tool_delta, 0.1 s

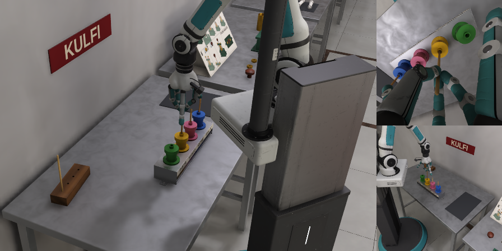R 16 883 1460, 0 100 1, -94 0 34, 2, tips 0 -8 147, 102 -33 139, 5 7 147, -7 8 147, -97 -31 142. Base. Camera 1123, 2 55 84, 100 -4 0

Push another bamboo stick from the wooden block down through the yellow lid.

R503501545500498500498t499506497i500500500m499498499r505494495l495498496 B500500500
